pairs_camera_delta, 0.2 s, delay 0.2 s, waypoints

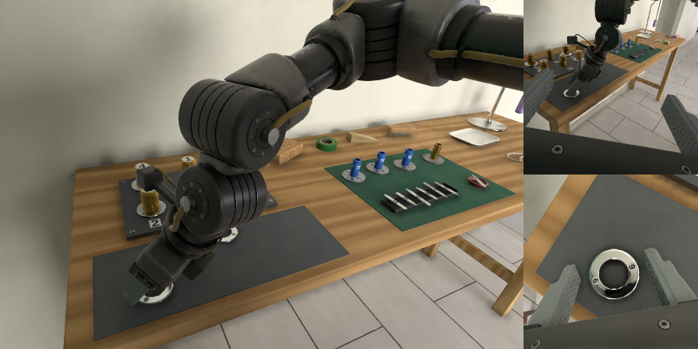R -159 144 450, -57 59 58, 36 -46 81, 67. L -211 138 39, 49 -35 80, 85 40 -34, 110. Camera 394, 6 -86 -51

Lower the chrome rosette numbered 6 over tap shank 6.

R: position x=+0 y=+7 z=+4 rotation rx=-0.3 ry=+0.4 rz=+0.1 | L: position x=+0 y=+0 z=+0
